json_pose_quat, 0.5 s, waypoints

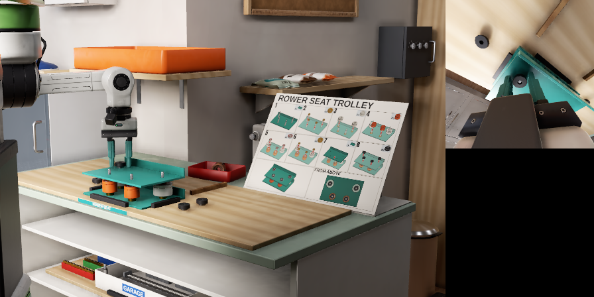R 751 -200 89, 0 0 -100, -1 -100 0, 35. Base. Camera -1092 -309 449, 98 -9 -17, -9 -100 0
{"arm": {"position": [0.751, -0.200, 0.089], "rotation": [0.001, -1.000, 0.004, 0.000], "gripper": 0.035}, "base": [0.000, 0.000, 0.000]}

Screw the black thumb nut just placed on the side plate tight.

{"arm": {"position": [0.751, -0.199, 0.089], "rotation": [0.001, -0.840, -0.542, 0.001]}}
